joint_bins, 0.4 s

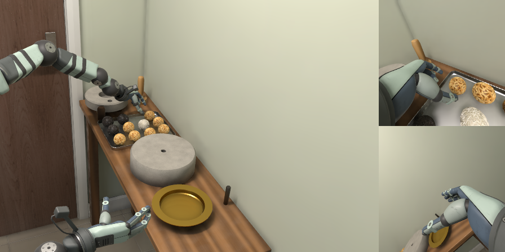R joints 141 59 -5 121 -53 6 3, 514 -216 291, 32 95 5, 95 -31 -3, 81, tips 13 -10 103, 18 89 104, 3 90 105, -11 90 102. L joints 107 63 29 64 17 14 13, 571 639 64, 60 -10 -79, -17 -99 0, 41, tips 13 -3 105, 13 -76 105, 5 -37 62, -8 -34 56. Torso joints 675. Base. Camera 520 -959 974, 14 84 -52, 99 -10 9

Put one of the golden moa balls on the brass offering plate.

128 128 128 128 128 128 128 255 128 128 128 128 128 128 128 128 128 128 128 128 101 111 135 104 120 121 142 117 128 126 128 128 131 128 128 128 128 128 128 128 128 128 128 128
